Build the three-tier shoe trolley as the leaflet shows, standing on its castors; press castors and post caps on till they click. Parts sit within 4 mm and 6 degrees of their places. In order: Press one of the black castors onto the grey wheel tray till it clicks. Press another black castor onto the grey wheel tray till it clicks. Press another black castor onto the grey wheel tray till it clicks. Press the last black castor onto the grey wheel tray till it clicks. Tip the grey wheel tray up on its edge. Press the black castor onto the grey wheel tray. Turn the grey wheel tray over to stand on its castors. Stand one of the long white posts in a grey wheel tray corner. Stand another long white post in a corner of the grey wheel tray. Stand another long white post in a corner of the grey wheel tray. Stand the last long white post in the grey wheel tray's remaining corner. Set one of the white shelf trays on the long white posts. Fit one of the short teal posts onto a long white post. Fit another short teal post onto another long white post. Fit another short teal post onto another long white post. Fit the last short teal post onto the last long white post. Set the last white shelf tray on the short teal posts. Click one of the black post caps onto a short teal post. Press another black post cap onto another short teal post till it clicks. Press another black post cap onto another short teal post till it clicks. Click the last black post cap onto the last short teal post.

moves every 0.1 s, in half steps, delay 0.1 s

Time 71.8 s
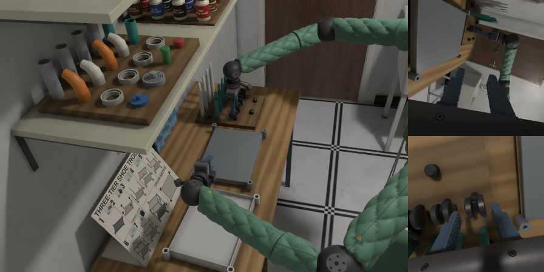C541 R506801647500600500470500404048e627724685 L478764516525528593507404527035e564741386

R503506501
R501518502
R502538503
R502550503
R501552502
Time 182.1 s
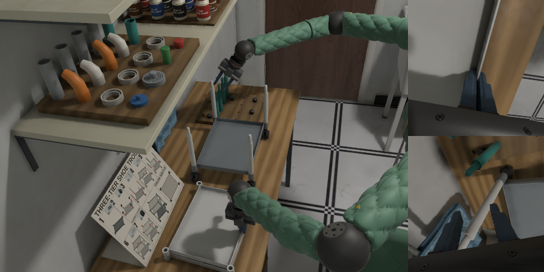C541 R489766643441581496577554466043e640721694 L503815473501600500593498464002e559701376

R507526508530476512500 L504408511
R505526509530476512500 L504396519
R505528509529478511500 L506392522501498502500
R504526507528478509500 L508388525
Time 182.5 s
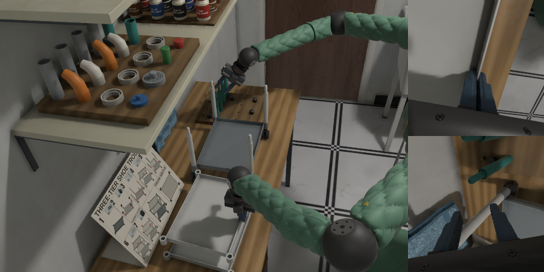C541 R490772645435576501576565493043e643722695 L504798475501600500593499464002e561695373

R504528507531478510500 L507386528e491464508
R504528507533478509500 L508384530e489462513
R504526507531478510500e491502496 L507384528499498503500e485462514
R505526509532478507500e493500495 L509384527e491466517
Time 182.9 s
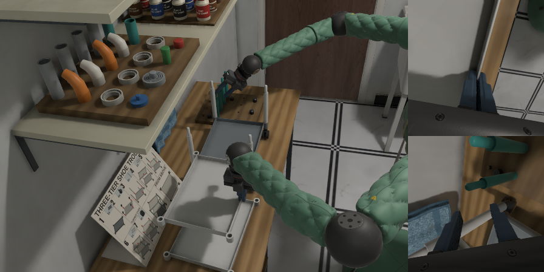C541 R490778646429571507570568520043e644723695 L505775480501600500594499465002e562687372

R503520510533480509500 L507382528e487464517
R506530506534480506500 L509388532501498502500e484468521
R504528507534482506500 L511396538e479466528
R505526509535482505500 L512418553e471470538
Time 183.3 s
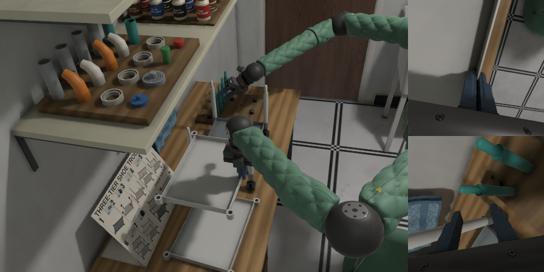C541 R491784648425565511562564546043e645724695 L506752486501600499594499467002e561679373

R505526509536482507500 L518440571e459476556
R504524507534482506500 L523468591501500502500e450484569
R504528507535482505500 L527488605501498502500e441490585
R504524507537484504500 L529500613e439492594
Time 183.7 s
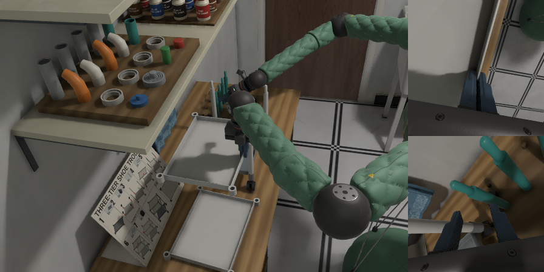C541 R491790649420558517552552568043e645726695 L509740499501600499594499467002e555673382

R506526506537486504500 L529502613e442492599
R506524506537486504500 L530502612502500503500
R506526506536486502500 L530500612502498503500
R506524506536486502500 L529500610
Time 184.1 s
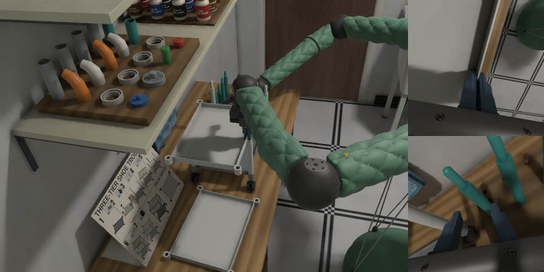C541 R491796651417551522543532584043e644728694 L515741523501600499595498468002e544671400

R505524504536488502500 L528502611e456500611
R505522504533488501500 L528504611e461500615
R505516504529490502500 L527500609502498503500e466502612
R504512502522494501500 L529502606e471510609
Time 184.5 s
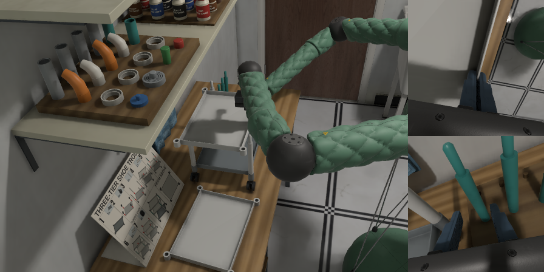C541 R492802652414544526534510594043e643729693 L520743546501600499595498469002e535670422

R502502499513496502500 L527500607e475508616
R502500496 L525502594e482508601
L522500582e487506593
L515498554502498503500e492512565
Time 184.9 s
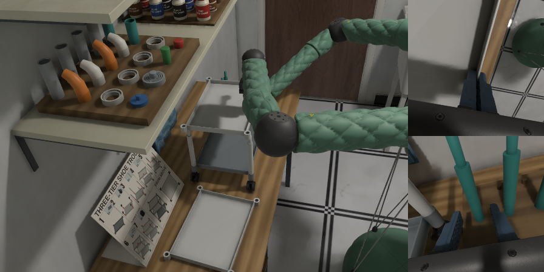C541 R492804653413540528530501595043e643730692 L526744569501600499595499470002e531670443

L509496532e495512542
R501496497502500499500 L504496511e497510523
Le497510515
hold
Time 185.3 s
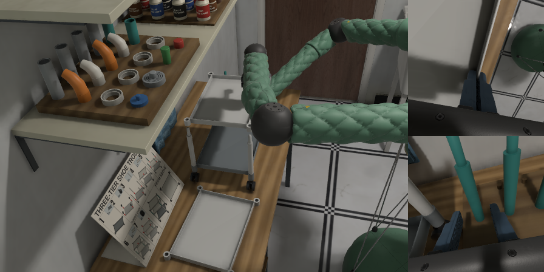C541 R492804653413541528530500595043e643730692 L528744577501600499596499471002e530671452

hold
hold
hold
R500496496 L500496496502500503500
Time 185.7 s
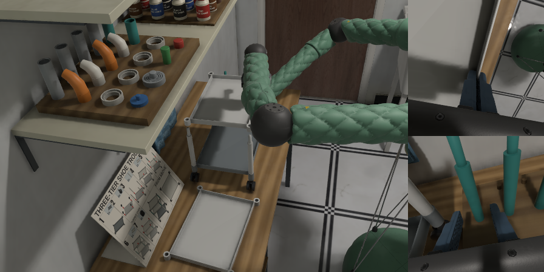C541 R492804653413541528530500595043e643730692 L528744577501600500596499471002e530671452

R499496494 L500496493
hold
hold
hold
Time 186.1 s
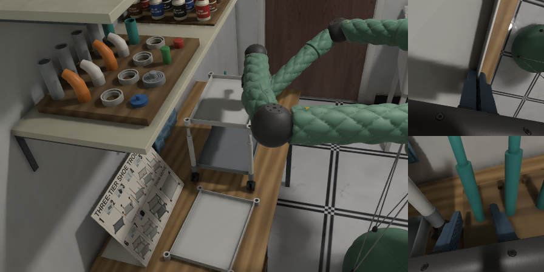C541 R492804652413541528530500595043e642730692 L528744577500600500596500471002e530671451

hold
L501500497
L499506498
L501514497500500504500
L501518497
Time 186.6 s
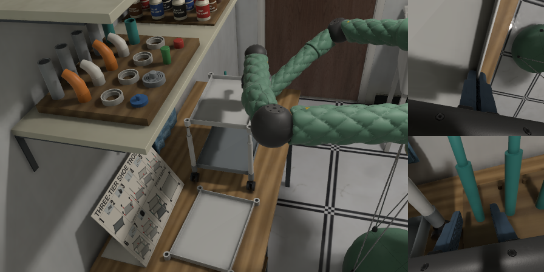C541 R492804652413541528530500595043e642730692 L528745577500600500596500471002e530672451

L501520497
L501518497
L501518497
L502520496e498514513
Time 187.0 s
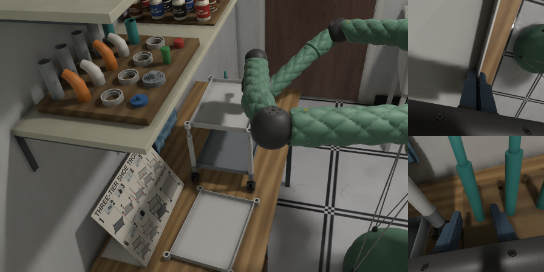C541 R492804652413541528530500595043e642730692 L527750577499600500596501471002e529674452

L501522497
L502522499
L502520499
L501520497
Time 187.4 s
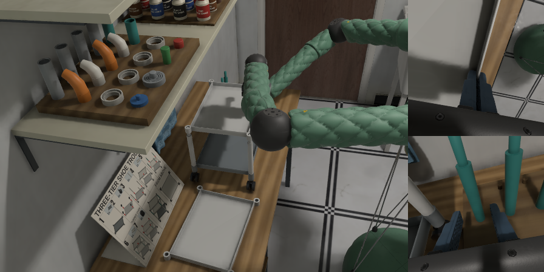C541 R492804652413541528530500595043e643730692 L528755577500600500596500471002e529676452

L501514497
L502508496
L502500496
hold
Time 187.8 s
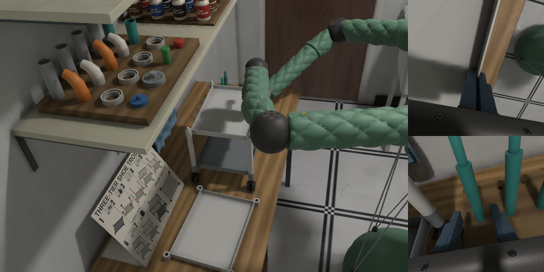C541 R492804652413541528530500595043e643730692 L528759577499600500596501471002e529678452

hold
L501502497500500500527
hold
hold
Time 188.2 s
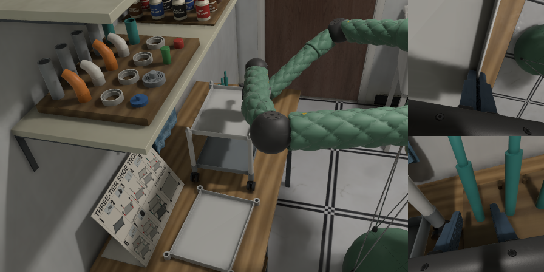C541 R492804652413541528530500595043e642731692 L528759577500600500596500471013e529678452

hold
L501502497
hold
R497498499 L501498497
R489502502 L501488497
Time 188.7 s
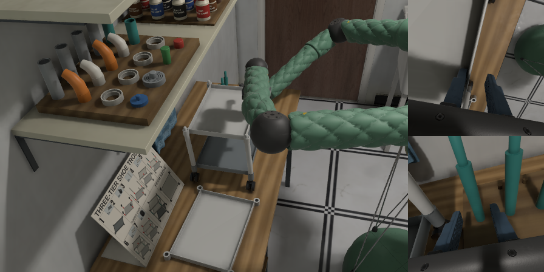C541 R492804652413541528530500595043e642731692 L528759577499600500596501471029e529678452

R475508505 L501472495
R462514511 L504452491
R457516514 L505446474
R460514512 L505452453
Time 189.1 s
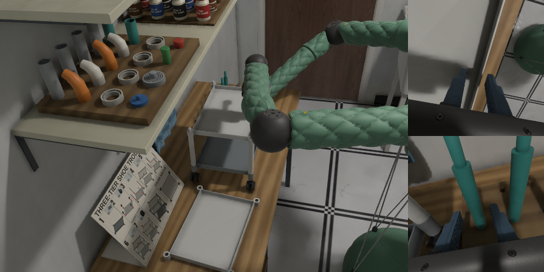C541 R486807654413541528530500595043e639732690 L528753576499600500596501471029e529676451

R472508507 L509470428500502500500e508490438
R483504503 L510492406e511498424
R493500500500500500460 L510506390
R499498498500500500460 L510512386500502500500
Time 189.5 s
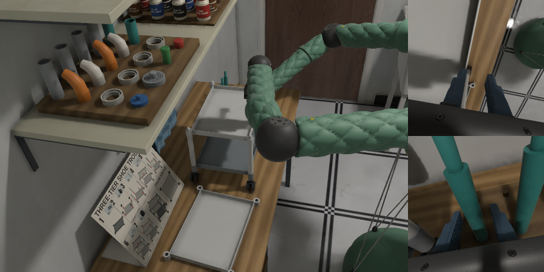C541 R480810656413541528530500595043e635734686 L529749561499600500595501470029e531672438

R502496499500500500460 L511512385
R502496499500500500465 L512512389499502498500e529516402
L510516390e533512409
L505520390
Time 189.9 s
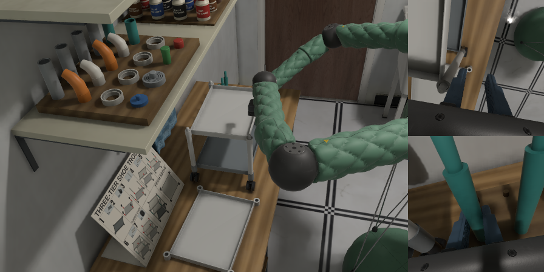C541 R480810656413541527530500595020e634734686 L531752537499600500595501469029e537674415

L498530397500502500500
L486544409
R500494500 L475560417
R501488502 L467570427497502499500e521536460
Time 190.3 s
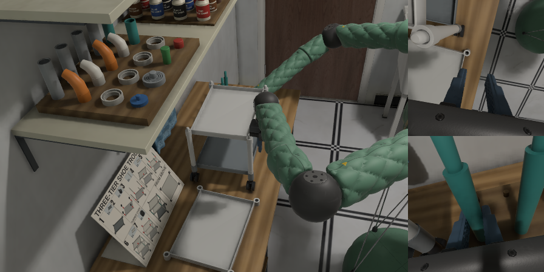C541 R480810656413541528530500595020e634734686 L529760517499600501595501468029e546678395

R501472502 L461578430e517532469
R503454501 L461578433500502500500e519532468
R502434499e489466504 L461576433
R501424497e491460508 L462578432
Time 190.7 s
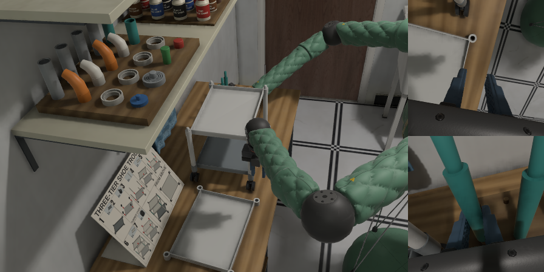C541 R480803656413541528530500595020e635731688 L521777502500600500594500466029e552685385

R493404500500496500500e489450509 L462574434498502501500
R489400502500494500500e490448511 L461580433
R486390504500492500500 L460576435501502502500
R483386503500492500500 L461578433501502502500
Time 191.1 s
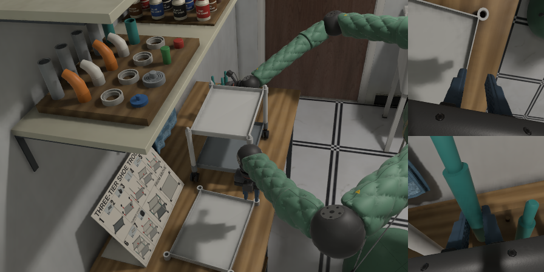C541 R478784656412541525528500596020e635720691 L512793488500600500594500465029e556691379

R485382502500492500500 L464572435
R485384502500492500500 L467564443
R484386500498492501500 L476552454
R485392495498492501500 L486532471500502500500
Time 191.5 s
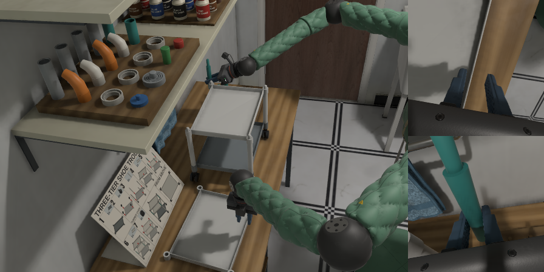C541 R474761657411541520522500598020e636707695 L504808476500600500593500464029e559697375

R486402480500490500500 L493516483
R486424460500490500500e465454483 L497504495
R486450432500492500500
R487470406500492500500
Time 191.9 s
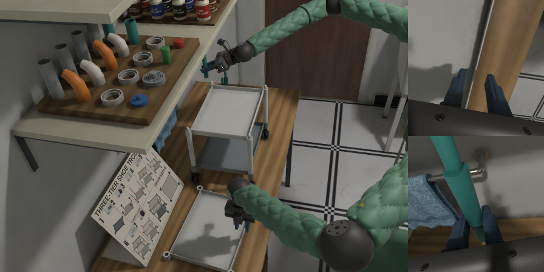C541 R470743650410541514516500599020e634695695 L503812472500600500593500464029e560699375

R488484391500492500500
R488486384500492500500
R489490386500492500500
R489490386500492500500
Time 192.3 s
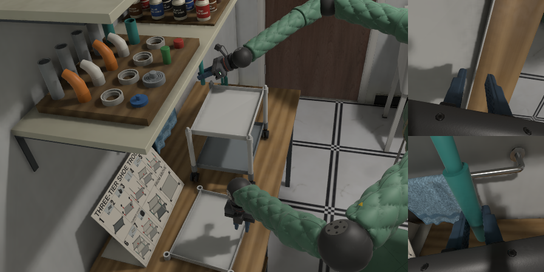C541 R467740628409541509510500599020e625693689 L502812473500600500593500464029e560698375

R489488386500490500500
R489486386500490500500
R488488389498492501500e436502445
R489488386498492501500
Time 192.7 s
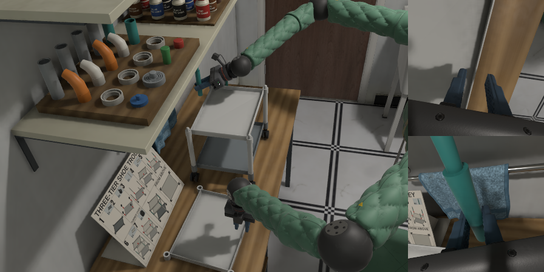C541 R464738604409541503503500600020e614693681 L503812473500600500593500464029e560698375

R489488386500492500500
R490488388500492500500
R489488386500492500500
R488488384500490500500
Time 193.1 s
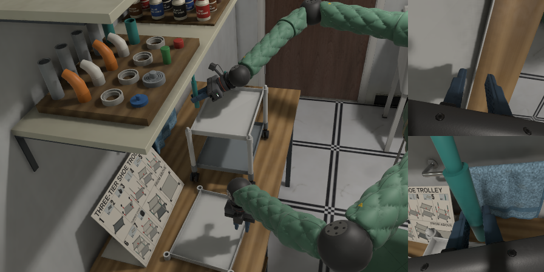C541 R461737580409541498498500600020e603693670 L503812473500600500593500464029e560698375

R490488392501492502500
R493490405501492502500
R495492424498494501500
R498492453
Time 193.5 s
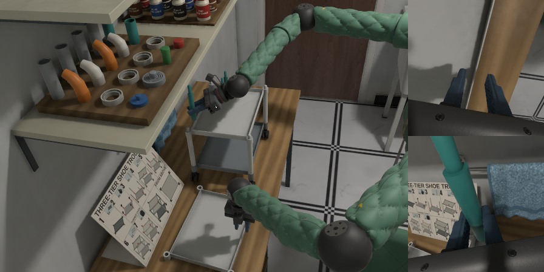C541 R458735558409541493492499600020e592693658 L503812473500600500593500464029e560698375

R500494477500498500500
hold
hold
hold
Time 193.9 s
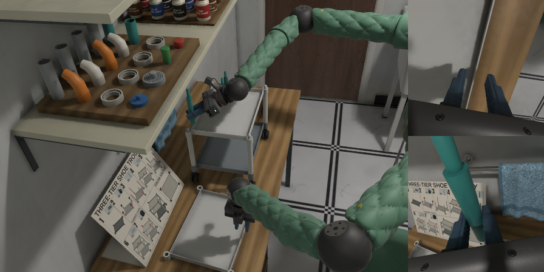C541 R458735553409541492491500600020e589693654 L503812473500600500593500464029e560698375

hold
hold
R504498502 L504496502
hold
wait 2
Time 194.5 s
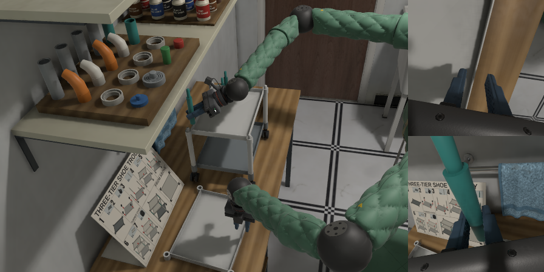C541 R458735553409541492491500600020e589693654 L503812473500600500593500464029e560698375

R498498501
R493502500
R484506500
R478512501
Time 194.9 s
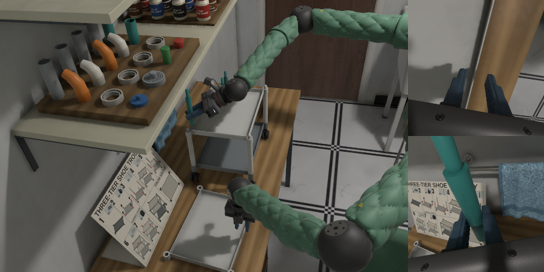C541 R456736553409541492491500600020e589693653 L503812473500600500593500464029e560698375

R479514500
R486516499
R496514500
R501516502 L504496502
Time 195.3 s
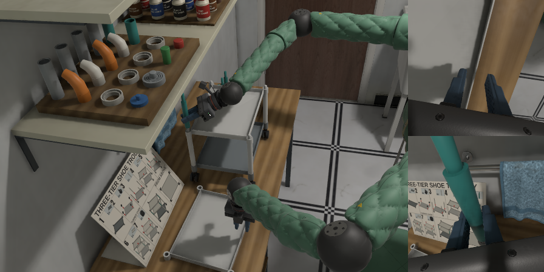C541 R452739553409541492491500600020e587695651 L503812473500600500593500464029e560698375

R504516502
R504516502
R504512502
R503506501
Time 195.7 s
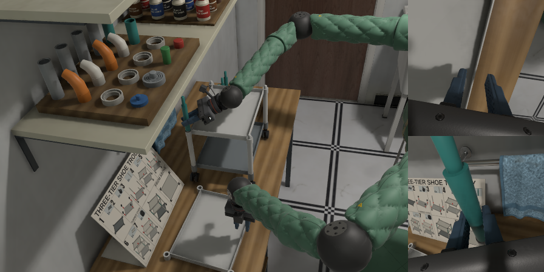C541 R452743553409541492491500600020e587698650 L503812473500600500593500464029e560698375

R503500501
hold
hold
R503500501500500500523
hold
